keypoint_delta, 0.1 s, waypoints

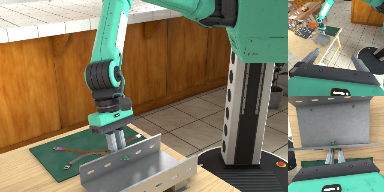R -67 480 751, 17 96 -21, -72 -3 -70, 12. L 503 124 807, -78 59 19, 46 34 82, 110. Camera 526, 0 39 92, 100 0 0

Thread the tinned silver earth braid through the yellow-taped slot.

R501499499505501508492501495 L500500500500500501500500501
